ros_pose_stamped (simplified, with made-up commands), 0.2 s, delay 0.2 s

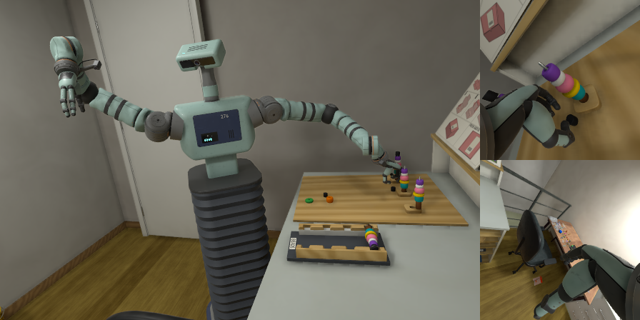R 339 -420 514, 0 0 -100, 100 0 0, 81, tips 13 -10 103, 18 89 104, 3 90 105. L 263 665 42, 0 0 -100, 0 -100 0, 15, tips 14 -20 90, 14 -58 92, 5 -37 62. Base. Camera 1279 -111 565, -95 15 -29, 19 97 -13
right_pose: {position: {x: 0.3386, y: -0.4201, z: 0.5136}, orientation: {x: 0.707, y: 0.707, z: 0.001, w: 0.001}}
right_gripper: {position: 0.0806}
right_thumb: {thumb_x: 0.0126, thumb_y: -0.0104, thumb_z: 0.1033}
right_index: {index_x: 0.0178, index_y: 0.0890, index_z: 0.1043}
right_middle: {middle_x: 0.0034, middle_y: 0.0896, middle_z: 0.1053}
left_pose: {position: {x: 0.2626, y: 0.6651, z: 0.0425}, orientation: {x: 1.000, y: 0.002, z: -0.002, w: 0.001}}
left_gripper: {position: 0.0147}
left_thumb: {thumb_x: 0.0140, thumb_y: -0.0204, thumb_z: 0.0904}
left_index: {index_x: 0.0141, index_y: -0.0584, index_z: 0.0917}
left_middle: {middle_x: 0.0054, middle_y: -0.0370, middle_z: 0.0622}
base: {forward: 0.0000, left: 0.0000, turn_left: 0.000}

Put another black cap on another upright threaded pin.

right_pose: {position: {x: 0.3382, y: -0.4207, z: 0.5135}, orientation: {x: 0.707, y: 0.707, z: 0.002, w: 0.000}}
left_pose: {position: {x: 0.2617, y: 0.6639, z: 0.0420}, orientation: {x: 1.000, y: 0.002, z: -0.001, w: 0.000}}
left_gripper: {position: 0.0145}
left_thumb: {thumb_x: 0.0139, thumb_y: -0.0205, thumb_z: 0.0904}
left_middle: {middle_x: 0.0054, middle_y: -0.0371, middle_z: 0.0624}
base: {forward: -0.0001, left: 0.0000, turn_left: 0.000}
